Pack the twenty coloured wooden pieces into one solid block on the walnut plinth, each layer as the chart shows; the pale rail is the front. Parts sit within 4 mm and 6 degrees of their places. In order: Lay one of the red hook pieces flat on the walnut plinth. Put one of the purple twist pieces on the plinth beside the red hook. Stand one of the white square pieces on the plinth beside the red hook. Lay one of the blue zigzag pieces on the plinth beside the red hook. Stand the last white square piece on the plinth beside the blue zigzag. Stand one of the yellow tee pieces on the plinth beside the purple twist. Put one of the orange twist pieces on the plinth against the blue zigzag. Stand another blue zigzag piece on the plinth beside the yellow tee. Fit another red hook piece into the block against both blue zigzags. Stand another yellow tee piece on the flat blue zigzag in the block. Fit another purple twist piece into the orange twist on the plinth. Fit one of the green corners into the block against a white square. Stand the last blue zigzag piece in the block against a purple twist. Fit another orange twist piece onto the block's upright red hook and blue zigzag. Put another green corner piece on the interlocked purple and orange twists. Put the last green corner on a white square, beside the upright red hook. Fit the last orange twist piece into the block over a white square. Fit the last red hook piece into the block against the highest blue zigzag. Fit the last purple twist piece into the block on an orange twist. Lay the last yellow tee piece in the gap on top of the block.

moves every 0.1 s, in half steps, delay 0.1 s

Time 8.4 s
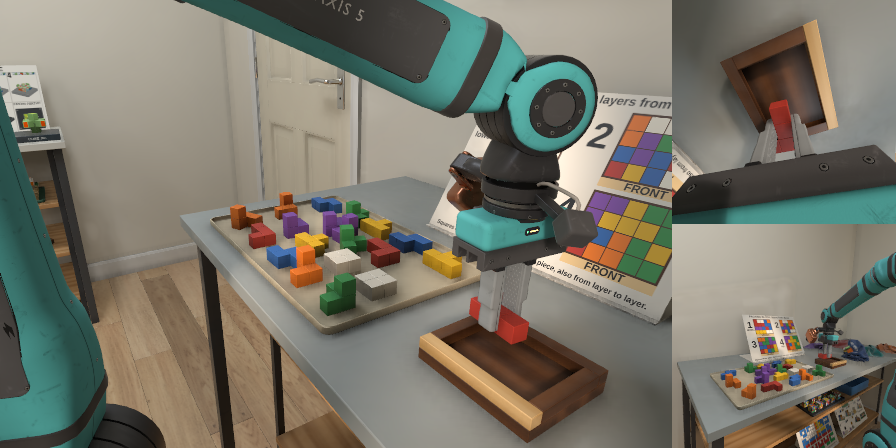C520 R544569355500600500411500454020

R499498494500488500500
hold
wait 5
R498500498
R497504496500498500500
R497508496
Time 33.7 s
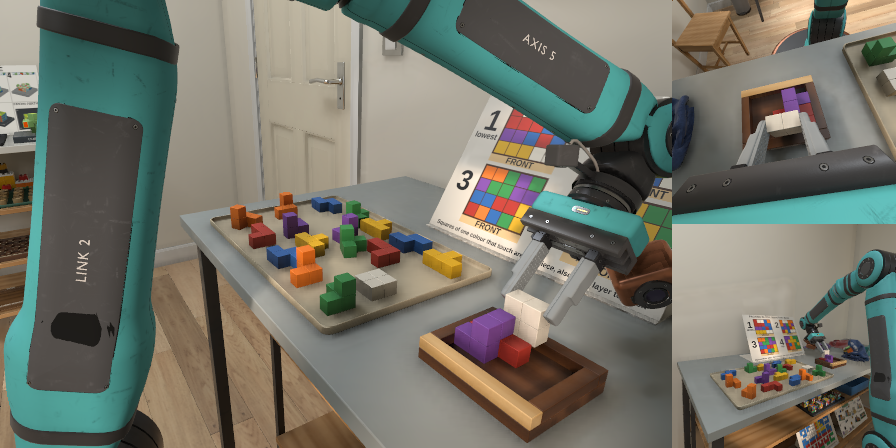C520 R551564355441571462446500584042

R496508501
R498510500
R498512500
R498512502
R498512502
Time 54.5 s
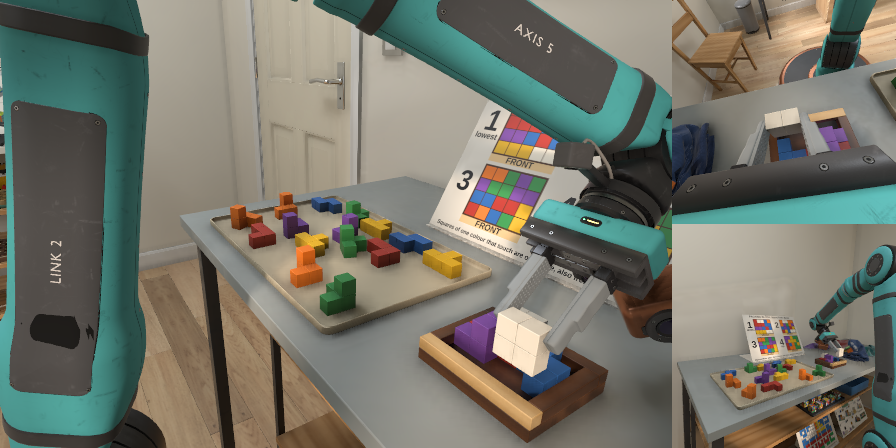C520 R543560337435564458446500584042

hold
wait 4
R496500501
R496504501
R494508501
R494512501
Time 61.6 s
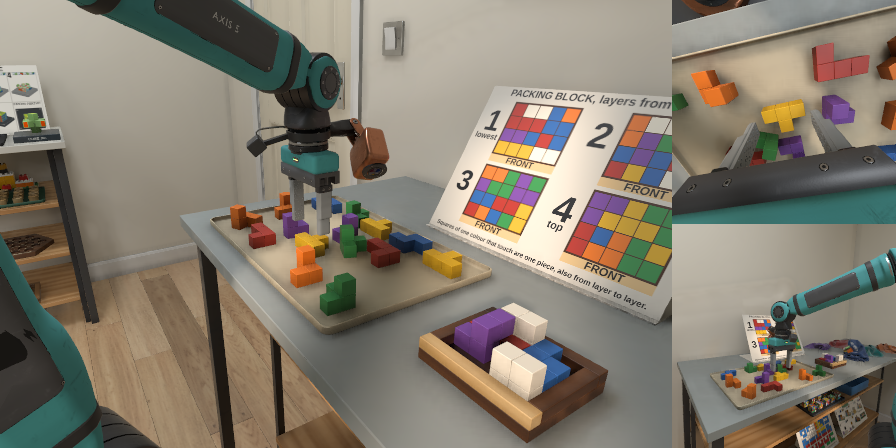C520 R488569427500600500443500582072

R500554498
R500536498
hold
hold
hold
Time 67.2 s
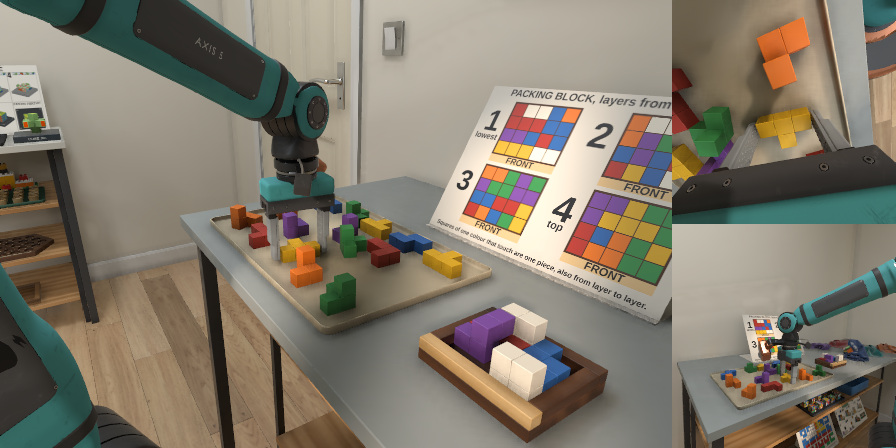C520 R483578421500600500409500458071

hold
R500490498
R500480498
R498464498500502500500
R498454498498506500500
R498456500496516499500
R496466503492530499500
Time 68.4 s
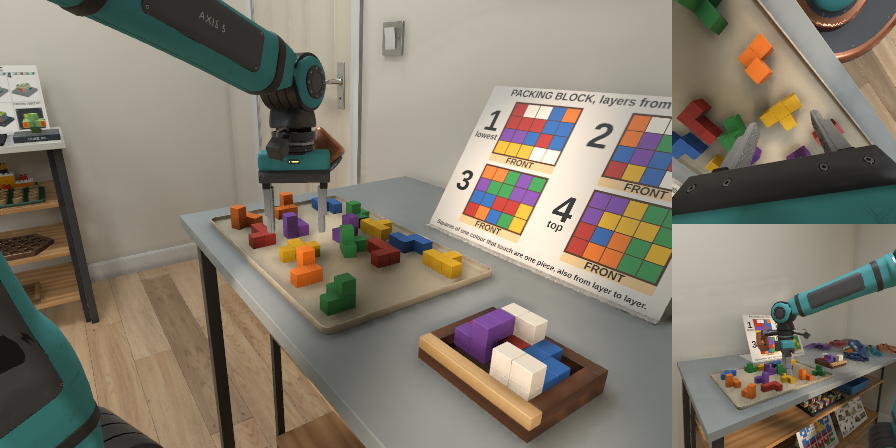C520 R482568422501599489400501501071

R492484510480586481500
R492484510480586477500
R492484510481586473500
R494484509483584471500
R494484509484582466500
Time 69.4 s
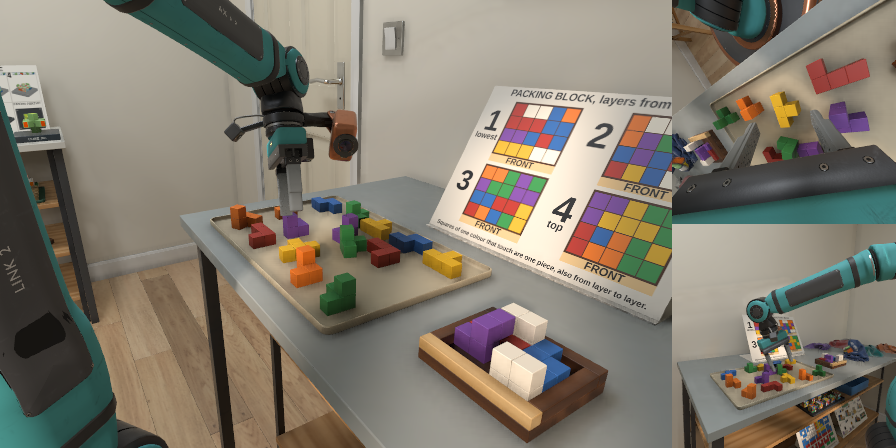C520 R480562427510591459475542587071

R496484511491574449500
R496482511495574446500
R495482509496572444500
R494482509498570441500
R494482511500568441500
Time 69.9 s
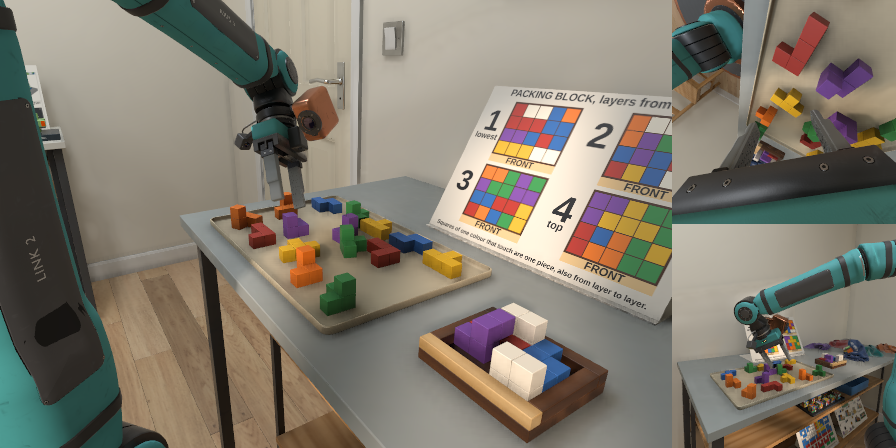C520 R479558429518583447540543581071

R496482511501566439500
R496488511503562438500
R497504509504556440500
R495524507503546449500
R497548505504532463500
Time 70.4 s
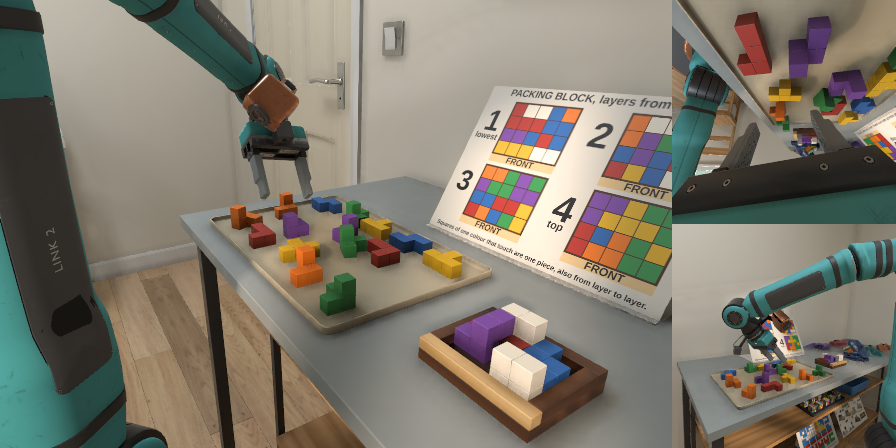C520 R478556432527574438585513552071

R498562502502520477500
R500554500502510489500
R500538500
R500518498
hold
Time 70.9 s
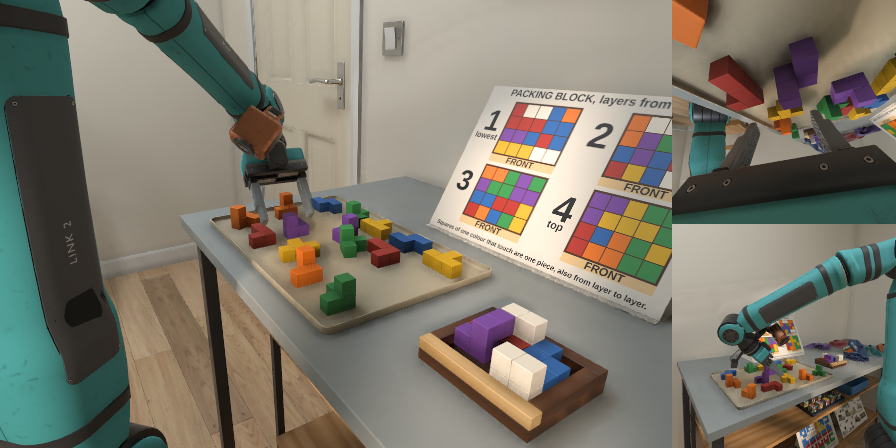C520 R478567433529570435591500541071

hold
hold
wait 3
R500498498500500500460
R501502496500500500460
R506512487500500500468
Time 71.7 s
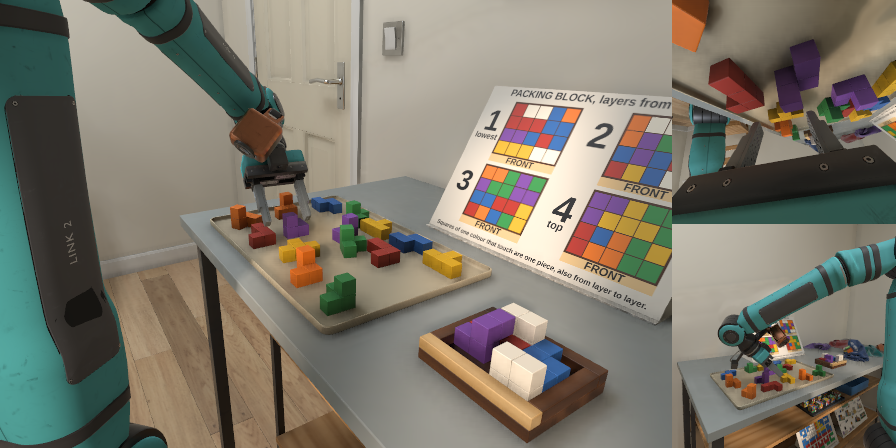C520 R478568433529571435591500541050

R510522476
R516534463
R519542456
R516536463
R510526474
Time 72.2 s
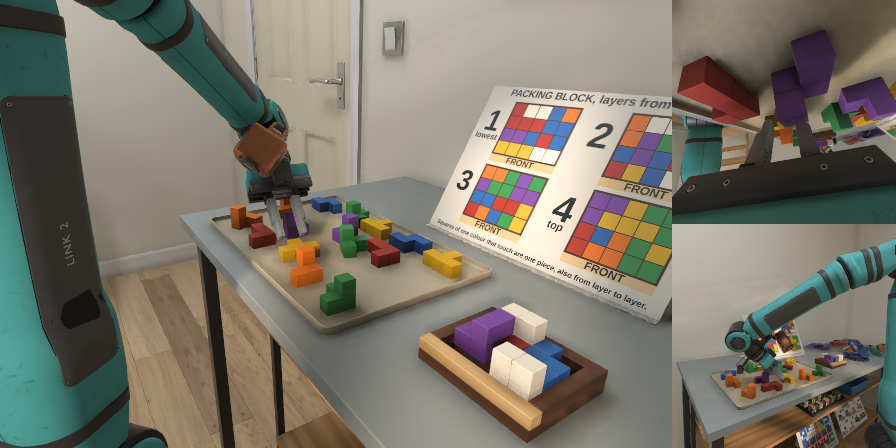C520 R480574427529570435591500541029

R504512487
hold
hold
hold
R500498498500500500471
hold
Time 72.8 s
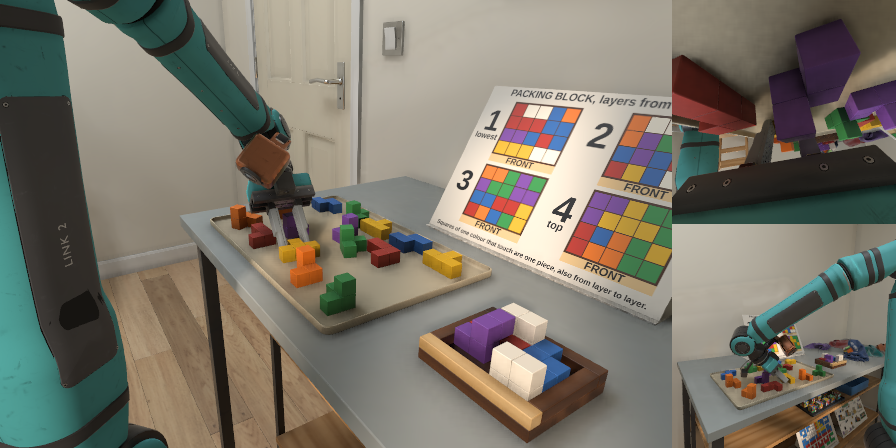C520 R481577425529571435591500541029

hold
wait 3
R500488498
R502476498
R503448491504502501500
R509424482509508503500
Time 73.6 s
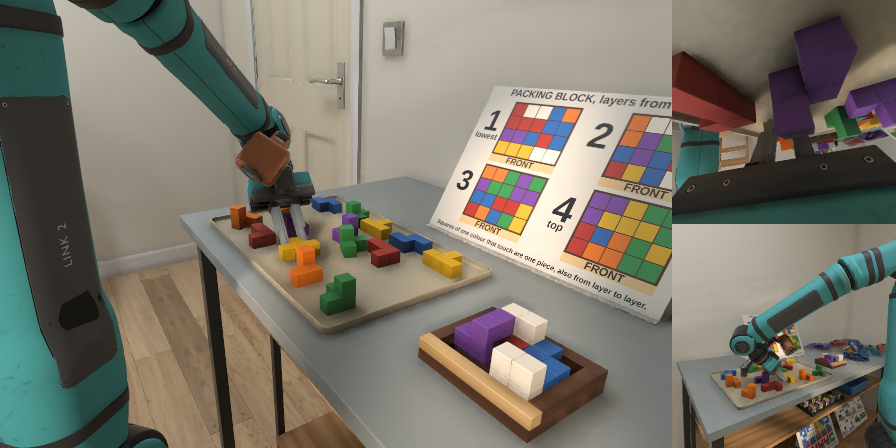C520 R481575425529571435591500541020

R519414460519520507500
R532420442532530511500
R541446424541540511500
R546468417546544510500
R548484416548544508500
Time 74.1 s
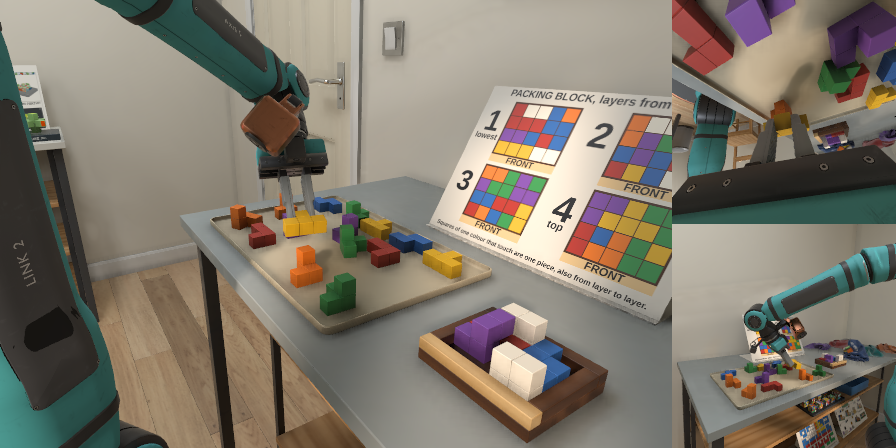C520 R486561416516581444596500527020

R549490420547542504500
R549490422547542502500
R550492426546542498500
R550490428546540496500
R551490430543540492500
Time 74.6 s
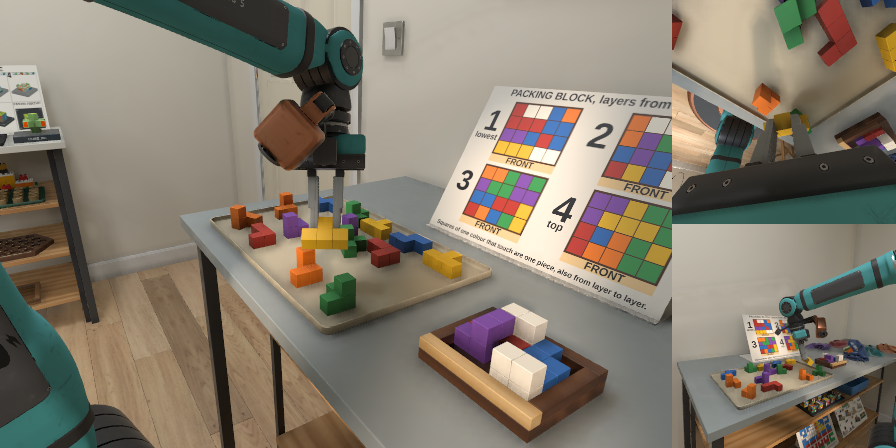C520 R496558400498596474600501495020

R551490430541538491500
R551490430540540487500
R553490430540540485500
R554488427540540483500
R556488425539540481500
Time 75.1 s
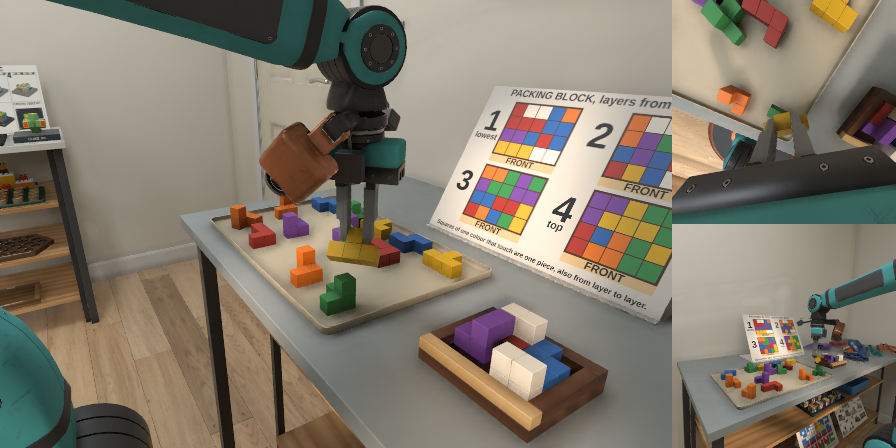C520 R507557385502600505594500467020

R558486425537540479500
R559486423536542475500
R563486420538542471500
R566486415537544469500
R570482411537546465500
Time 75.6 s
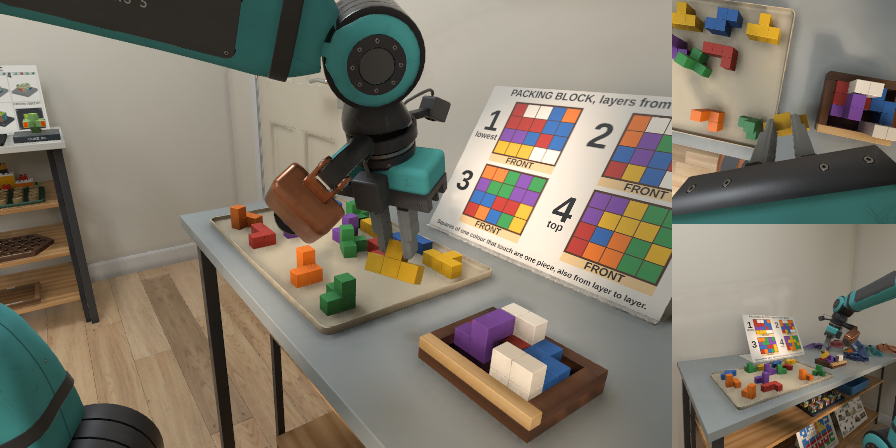C520 R519554370522593530581500441020

R574480404536550461500
R568490411530546464500
R552504428523536470500
R532518454513522481500
R516524477506512489500
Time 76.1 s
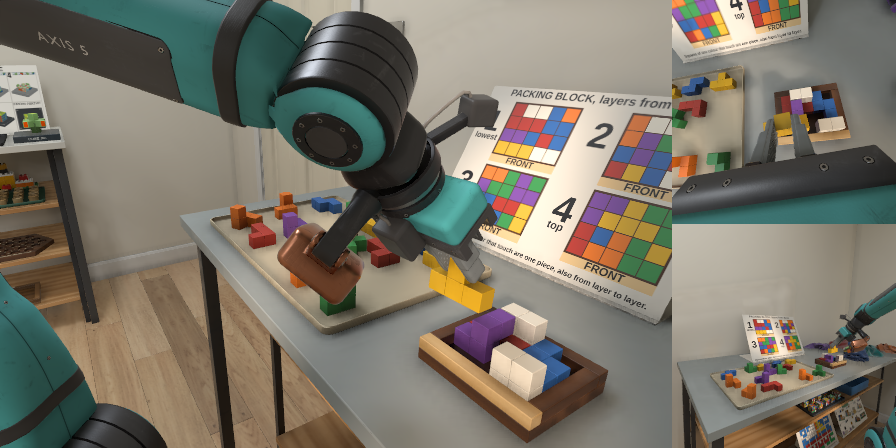C520 R532551353552576539560500420020

R506522491
hold
hold
hold
hold
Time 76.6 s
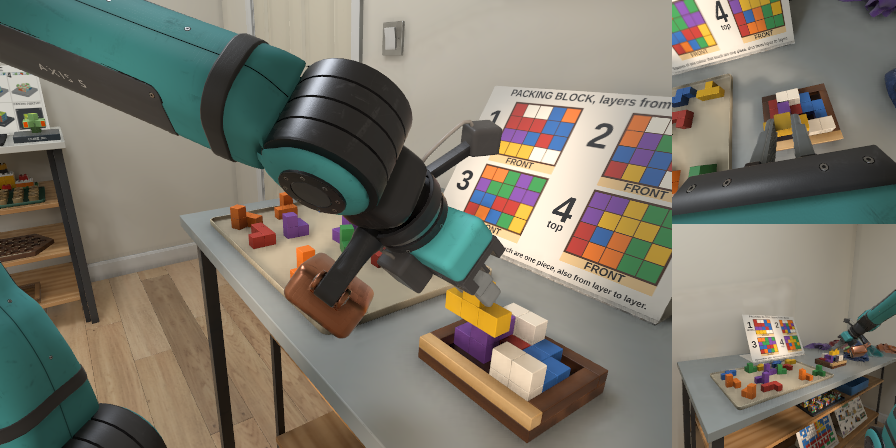C520 R535555349560571538554500416020

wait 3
R498500498
R498506498
R495510497
R495512497
R498512498
R498512498
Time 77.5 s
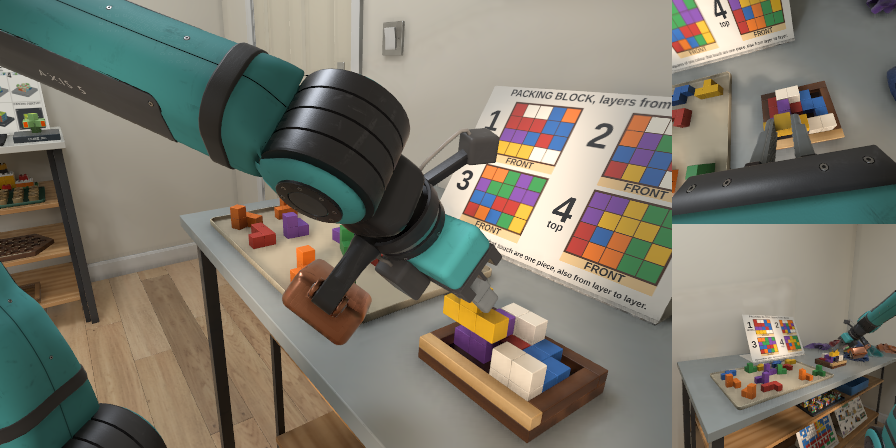C520 R535557349560571538554500416020

R500514498
R500514498
R500514498
R500514500
R500512498
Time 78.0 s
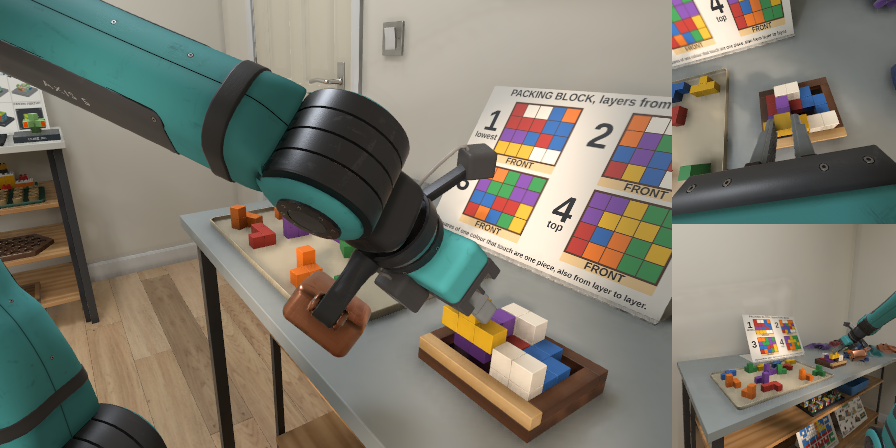C520 R535560349560571538554500416020

R500512498
R500512498
R498514498
R500512500
R502508500
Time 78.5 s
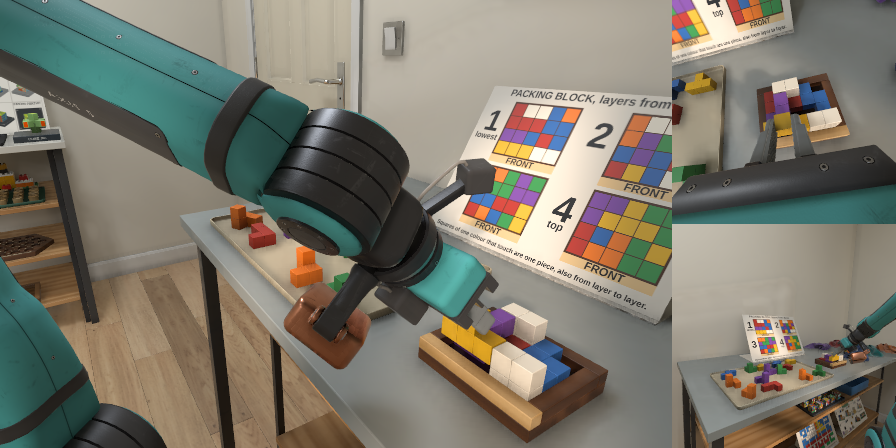C520 R535563349560571538554500416020

R504506499
R502508498
R500510498
R500512498
R498512498
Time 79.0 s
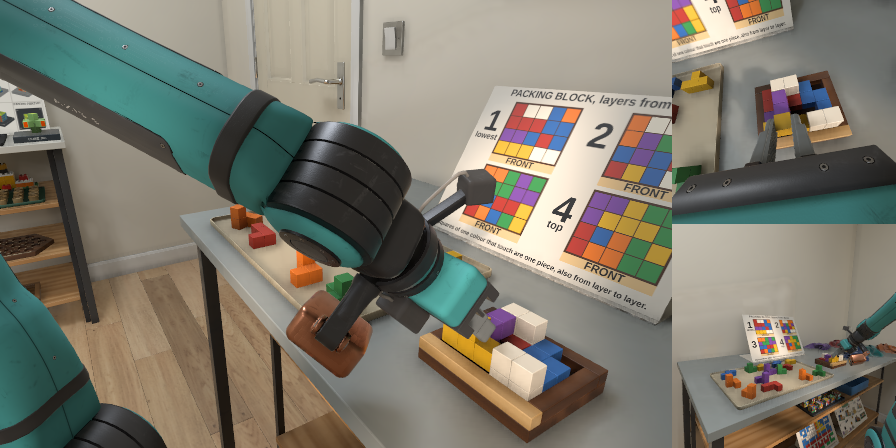C520 R535565349560571538554500416020

R498514498
R498512500
R498510500
R500506500
hold
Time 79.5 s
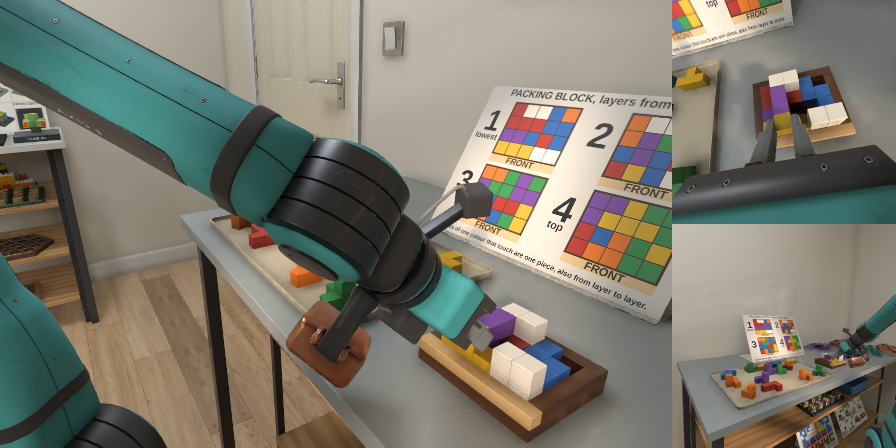C520 R535568349560571538554500416020

R500500498
hold
hold
R498498498500500500510
R500498498500500500507
hold
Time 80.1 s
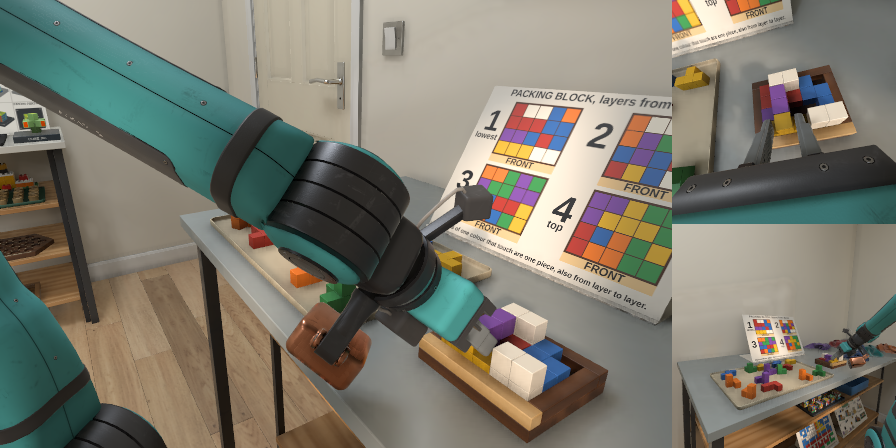C520 R535568349560571538554500416030

hold
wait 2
R493494497
R489486494
R486468492
R489452494500498500500
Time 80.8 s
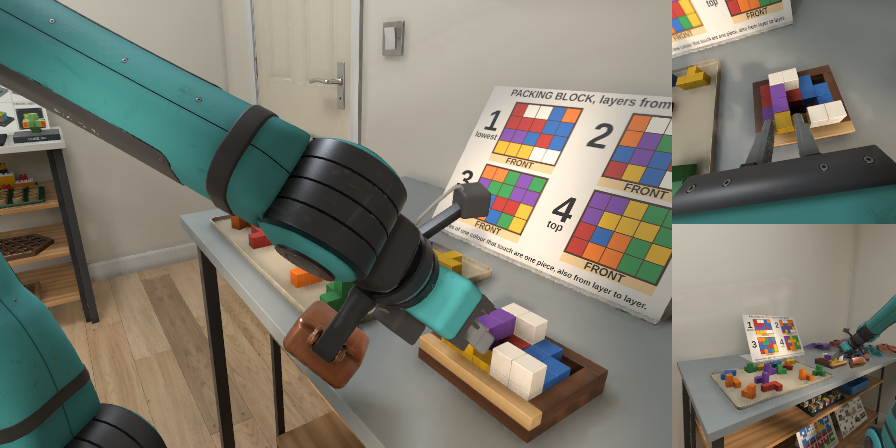C520 R534567348560571538554500416027

R490434504496490499500
R489428518491478495500
R484442537482460491500
R479464552475444486500
R473486566471430483500
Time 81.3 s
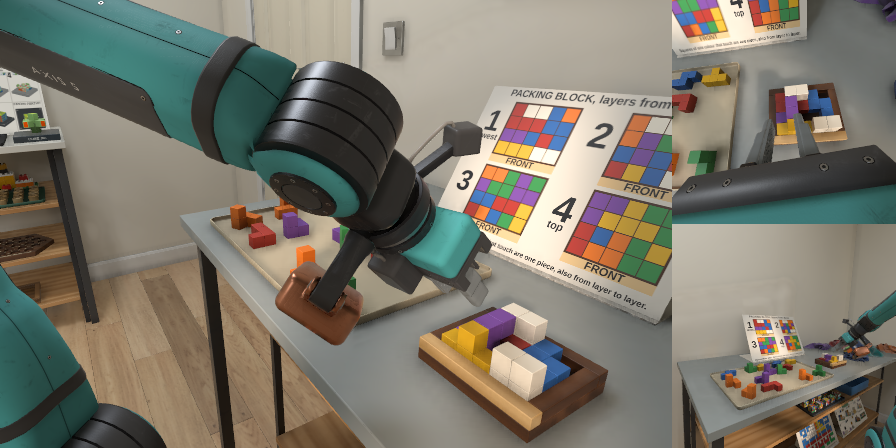C520 R532555352556572542565493425027

R470498574468422479500
R469504577470418477500
R467504577472416477500
R466504575473414476500
R467502577475414474500
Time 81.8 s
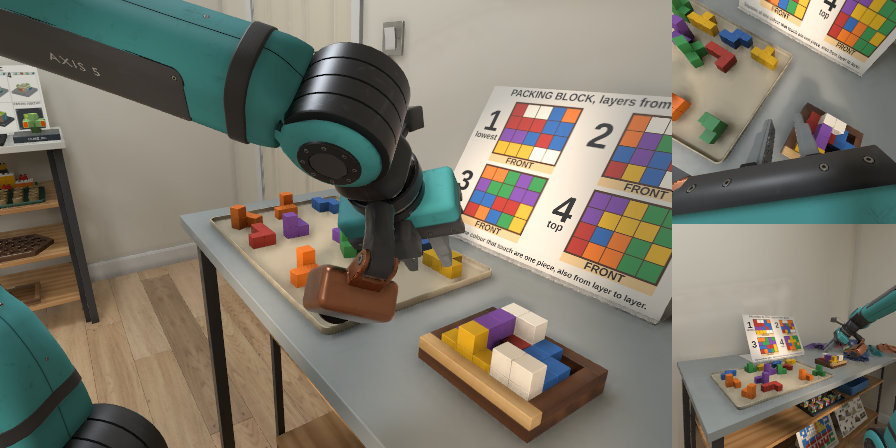C520 R526555367540575552592468476027

R466504575477414474500
R466504575479414473500
R466504575483414473500
R466502575485412472500
R466502575487412472500
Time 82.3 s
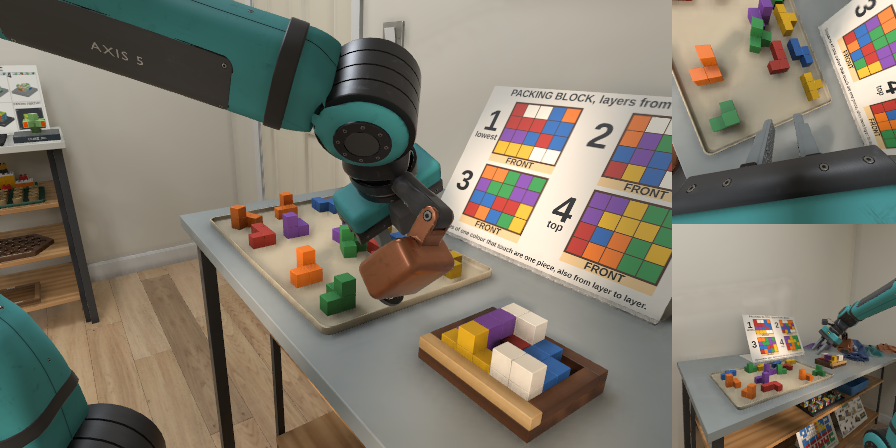C520 R519556383520579558579452538027

R466502573489412471500
R466502573493412471500
R466504573495412470500
R466504573497412472500
R466502573499412472500
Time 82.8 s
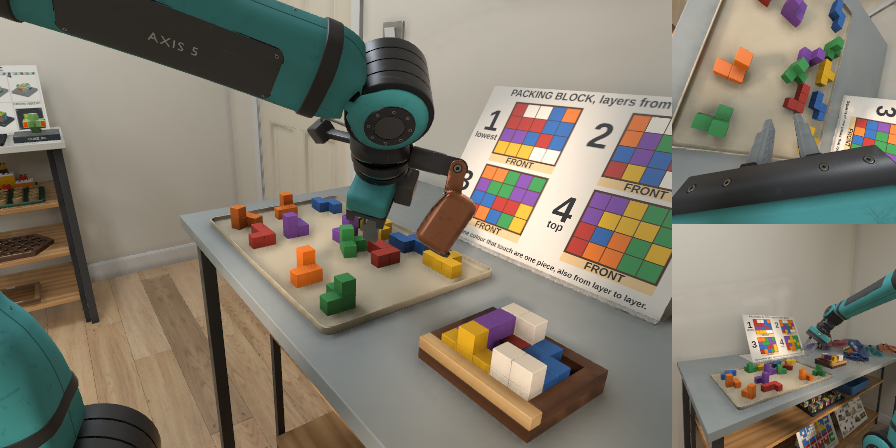C520 R512557399499582558528445579027

R466502571501412473500
R468502571504412475500
R467502569506412477500
R468504571508412476500
R465502569510410478500
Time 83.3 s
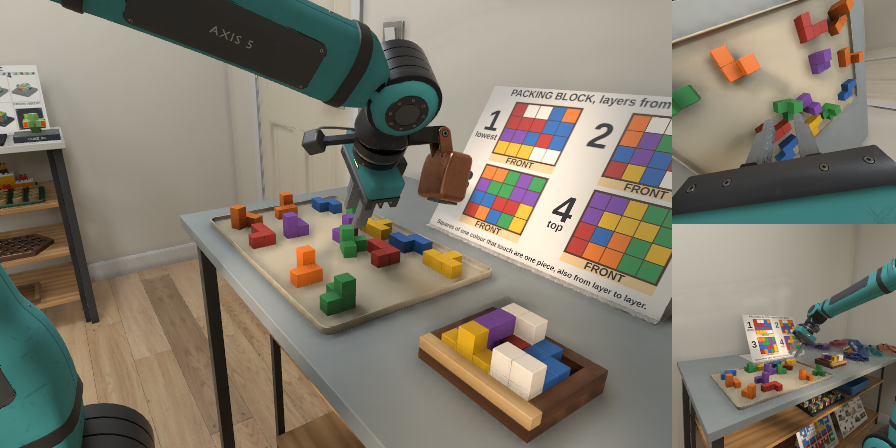C520 R505558414479584551465445576027

R468502571512410478500
R467502569515410481500
R468502571515412483500
R467502569518412485500
R469502568518412485500
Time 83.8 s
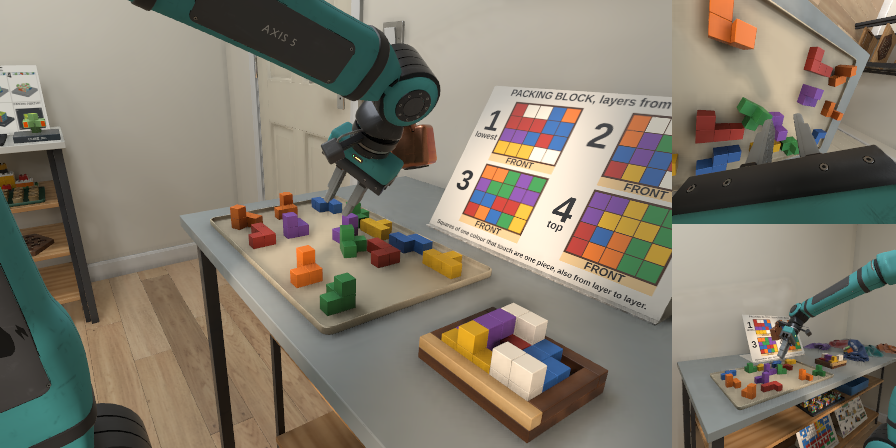C520 R498559429463584538419450532027

R469502568520410488500
R469502568521410490500
R469502568523410492500
R471502566523412494500
R471502566526412497500
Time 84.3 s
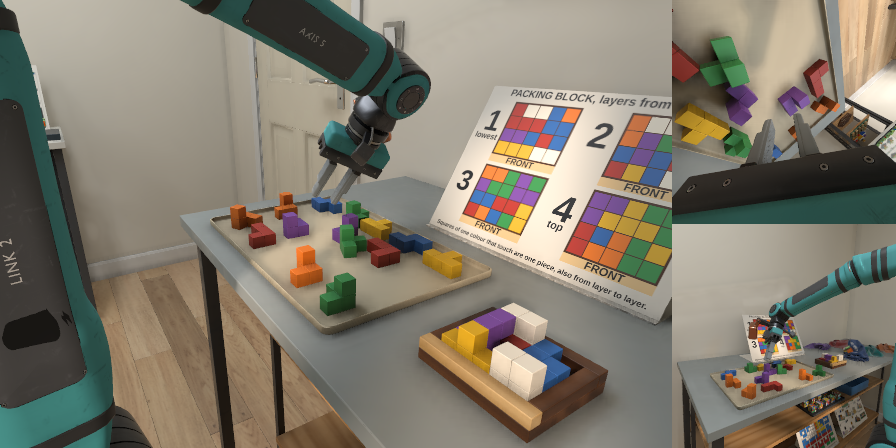C520 R492560444450584521415458468027

R471502566524412500500
R471502568527412501500
R471502568525412504500
R471500566525412506500
R473502566526412510500
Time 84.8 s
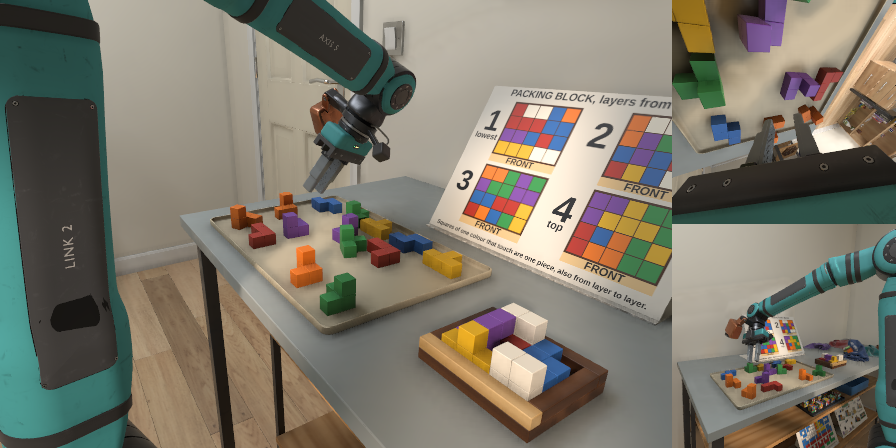C520 R486561458443582501454469417027

R473500566526412512500
R475502565527412516500
R473500566525414518500
R475500563525416518500
R478500557522426519500
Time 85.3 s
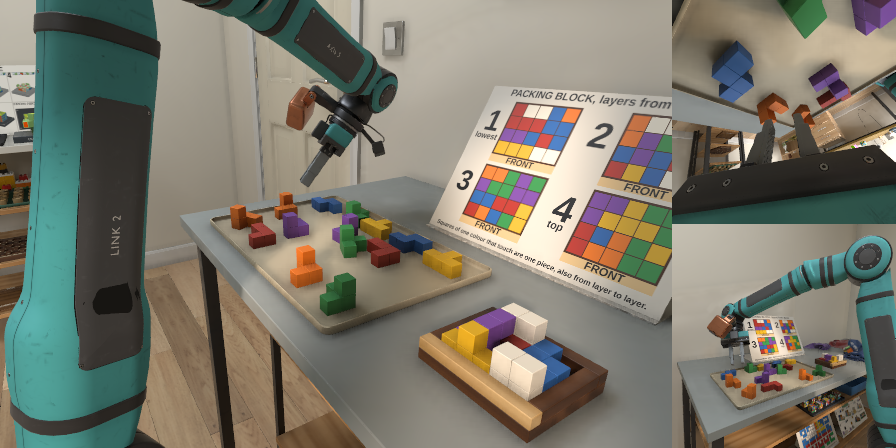C520 R481561472442579479517487402027

R482500546517438517500
R487500531510458512500
R493498517507476507500
R497496507505490503500
hold
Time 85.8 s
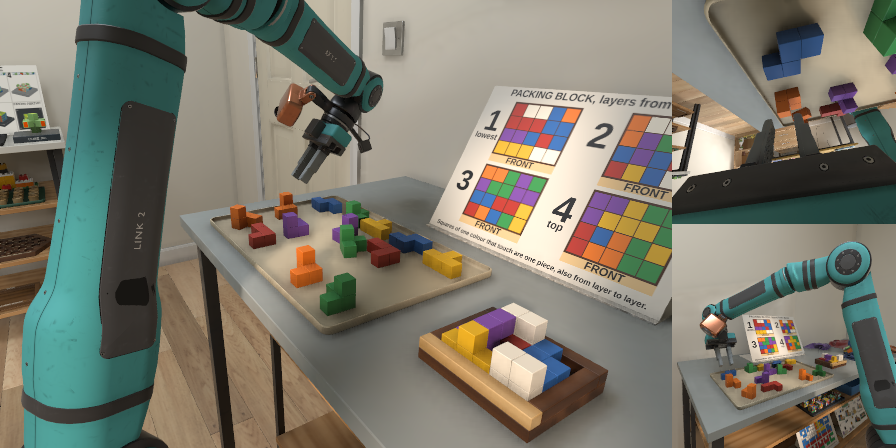C520 R478561480445577467552499414027

hold
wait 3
R501498496
hold
hold
hold
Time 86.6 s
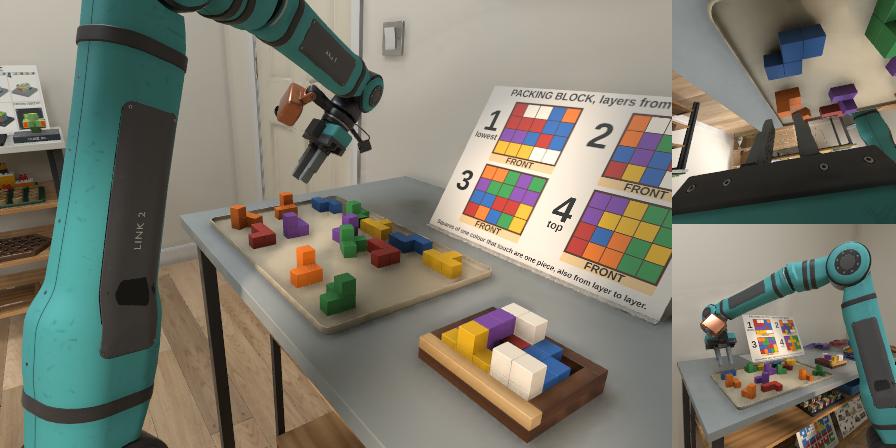C520 R478562480445577467552500415027

hold
R495504495
R488514490
R473534482
R463548476
R463546476
R474534480
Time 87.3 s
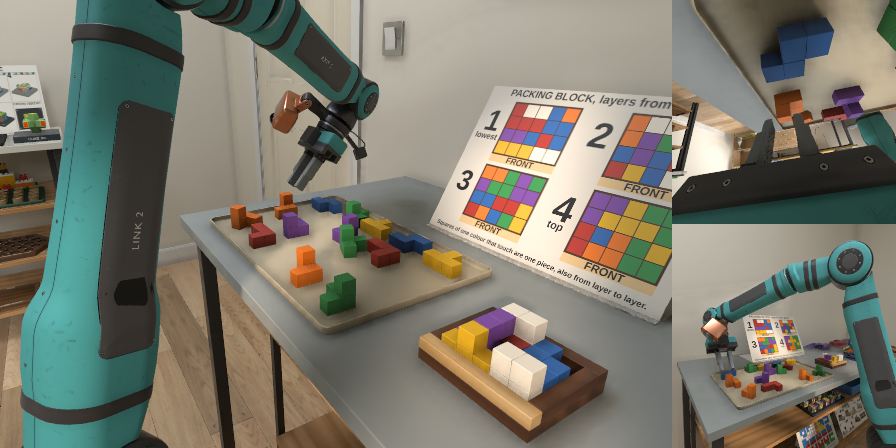C520 R475566478445576467552500415027

R486516488
hold
hold
hold
R500496498500500500472
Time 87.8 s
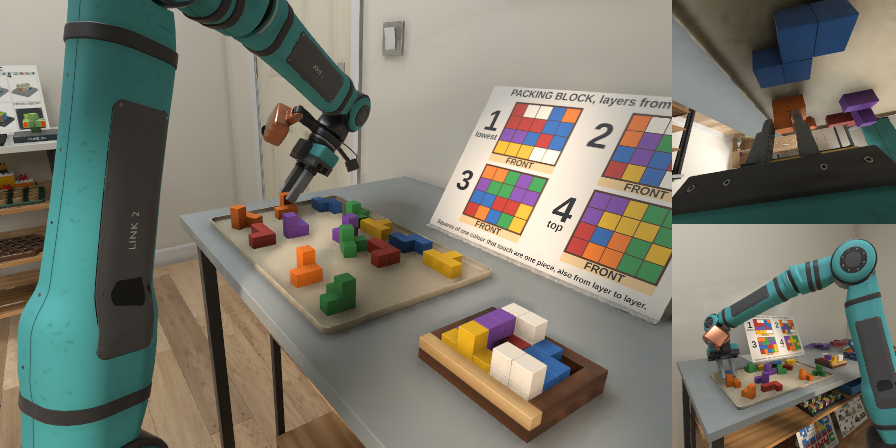C520 R471571476445577467552500415027

hold
hold
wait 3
R502490498
R502476498
R503446493498504498500
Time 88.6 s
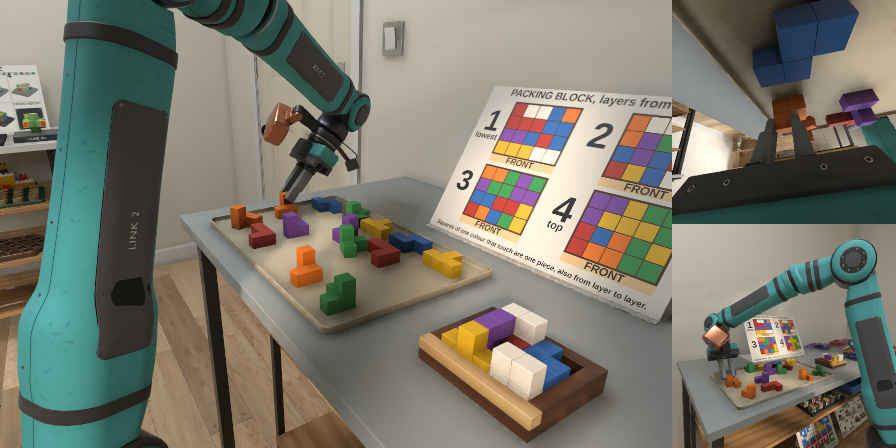C520 R471571476445576467552500415020

R504422487497512496500
R512414476493528493500
R520424462488546490500
R527450448483564487500
R532472440479578485500
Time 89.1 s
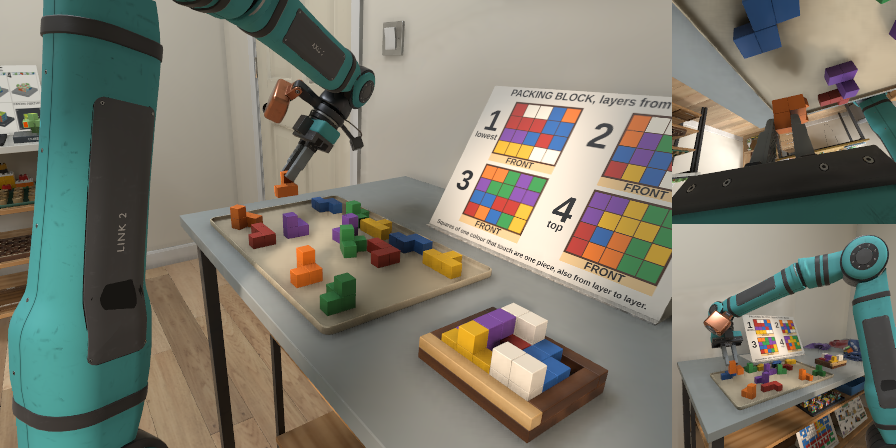C520 R473557473444577471540495409020

R535488435477584486500
R537494433475588486500
R539496432474588488500
R539494432474588490500
R539494432475588494500
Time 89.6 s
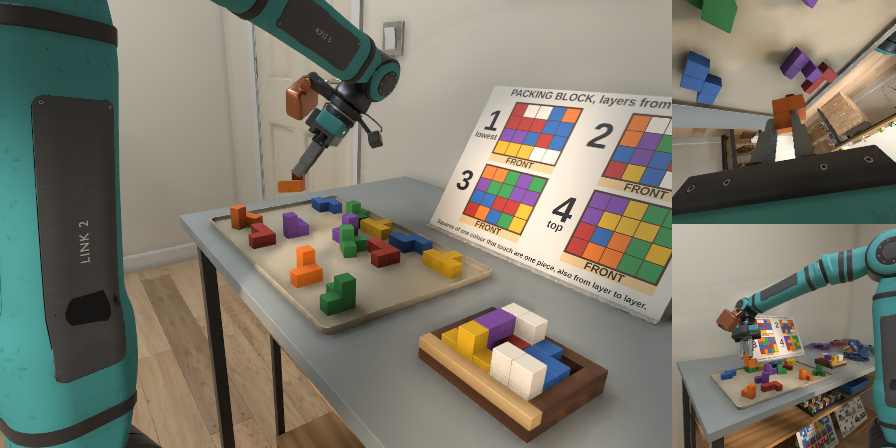C520 R480554460440580493481477405020

R539494432475588496500
R541494432476588500500
R541494432476588502500
R541496432476588504500
R540494430477588506500
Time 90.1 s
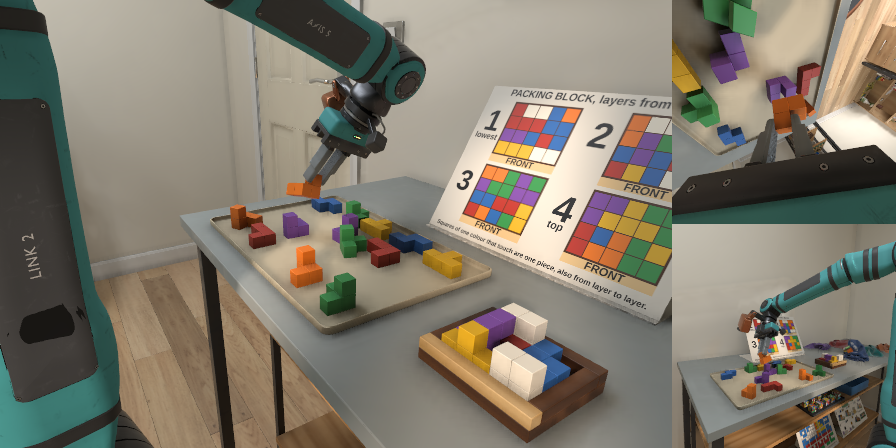C520 R489553446444581516428462441020

R541494432477588510500
R543494432480588512500
R543494432480588516500
R543494432480588516500
R542494430483588519500
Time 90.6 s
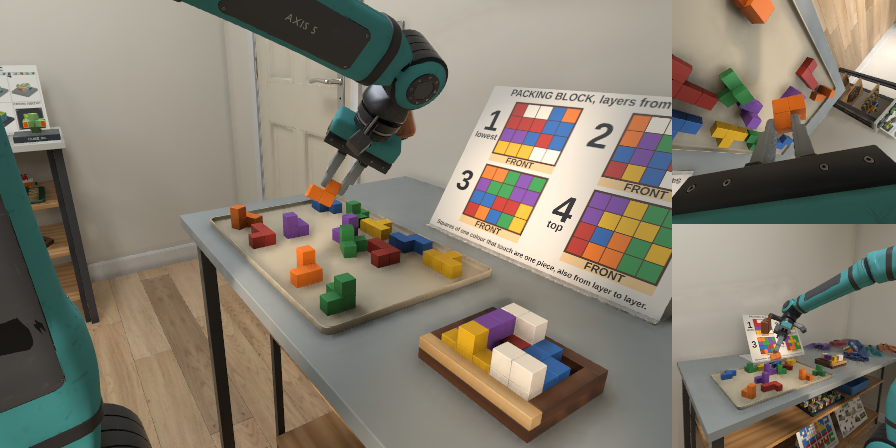C520 R498552432455581537413451502020

R542494430483588519500
R542494430488588522500
R543494432488588524500
R544494429490588526500
R544494429490588526500
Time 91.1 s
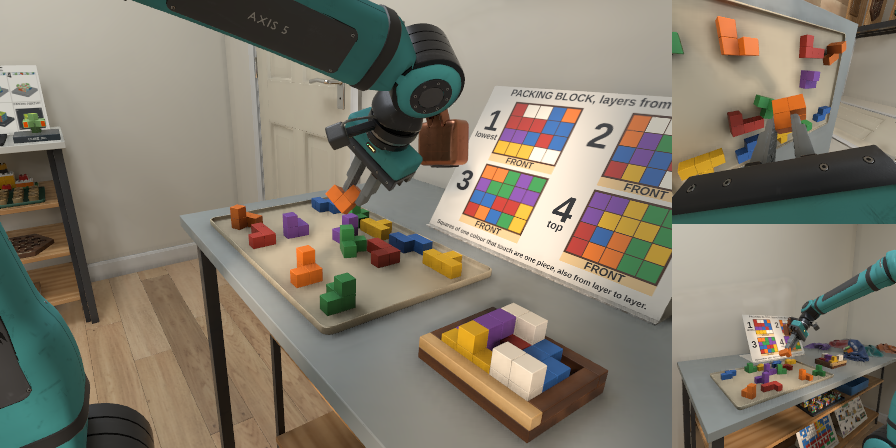C520 R507552417471580553443441557020

R544494427495588527500
R544494429497586529500
R546494429499586531500
R546494427501586530500
R546494427504586532500
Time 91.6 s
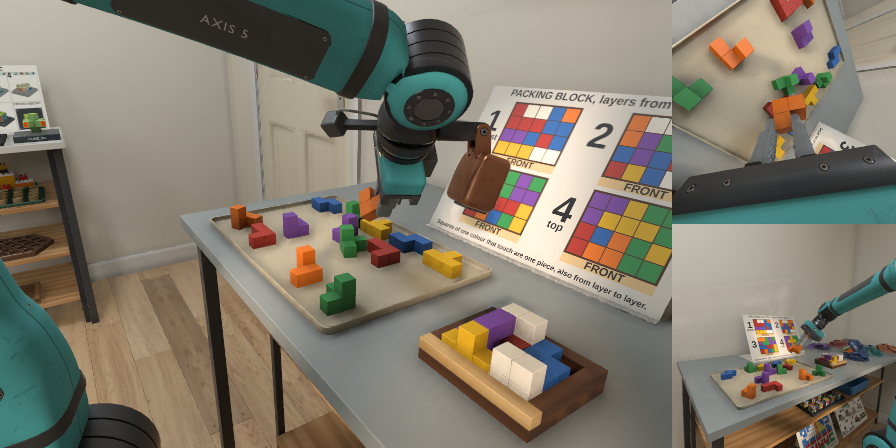C520 R516551402491578562501437578020

R546492425506586532500
R546492425510586533500
R546494425512584532500
R546494425516584532500
R546494425516584534500
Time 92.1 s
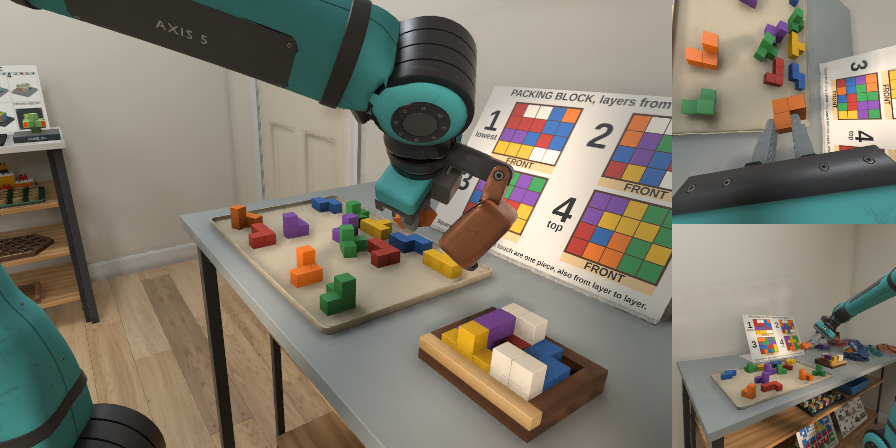C520 R526550387514574565560441554020

R546492425520584533500
R547492423522584533500
R547492423526584530500
R547494421528582530500
R545494421529582527500
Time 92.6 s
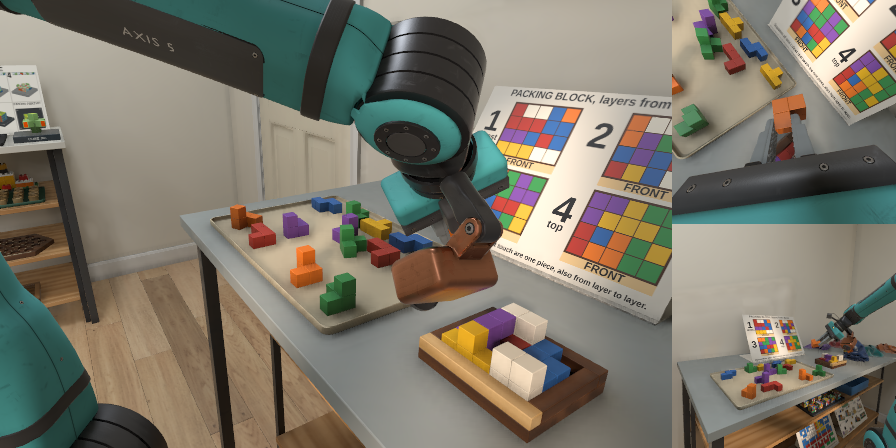C520 R536549371535571561590457498020

R545494421531582527500
R545494421533582527500
R545496421535580524500
R540512428534572520500
R534532437531562517500
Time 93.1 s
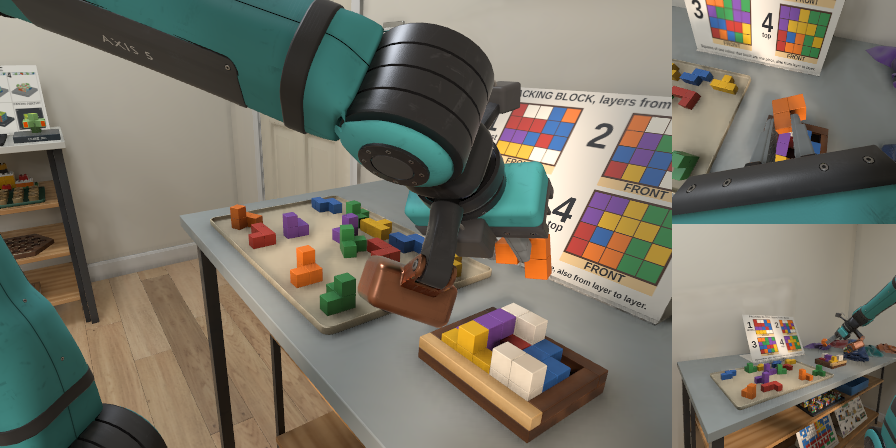C520 R545548355555567550577482439020

R525556455522544512500
R515568471514528508500
R507560484507514503500
R501540494
R497518496500502500500
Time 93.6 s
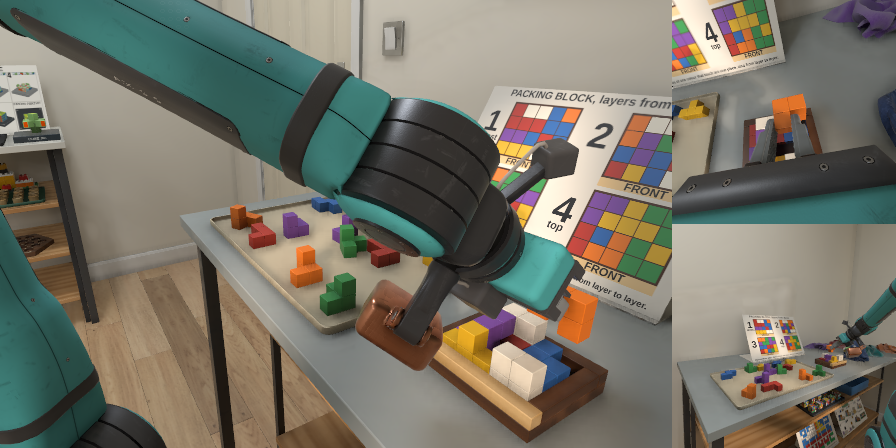C520 R551558346564564542555500416020

R498506498
hold
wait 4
R498498500
R496498501
hold
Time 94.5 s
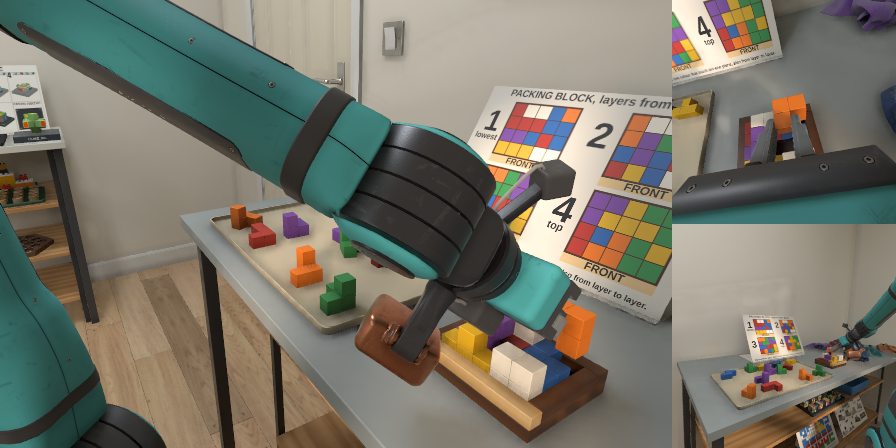C520 R551561345564565541554500416020

hold
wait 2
R500502498
R502506498
R502512498
R500512498
